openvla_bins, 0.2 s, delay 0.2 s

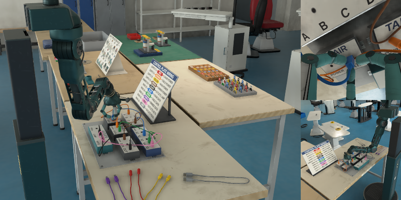R -215 106 2052, -1 93 37, -60 29 -74, 22, tips 0 -19 137, 17 10 136, -16 9 137. Base. Camera 1744, 0 -93 -37

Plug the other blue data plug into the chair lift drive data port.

128 128 128 128 128 128 23 128 126 128 126 127 128 129 127 128 128 128 128
